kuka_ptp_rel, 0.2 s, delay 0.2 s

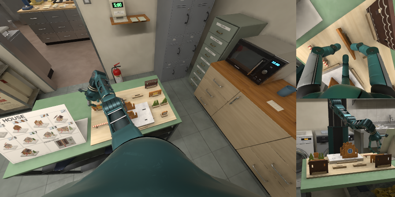R joints -31 57 40 46 -102 80, 521 371 102, 0 14 -99, 72 -68 -10, 30, tips 0 -24 153, 20 12 152, -20 11 152. Torso joints 664. Base. Camera 103 -1 730, 59 -1 -81, -2 -100 0

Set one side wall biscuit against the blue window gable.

PTP_REL {A1 -0.13, A2 0.83, A3 -3.87, A4 -0.25, A5 2.23, A6 -2.11}
GRIP(30.2)
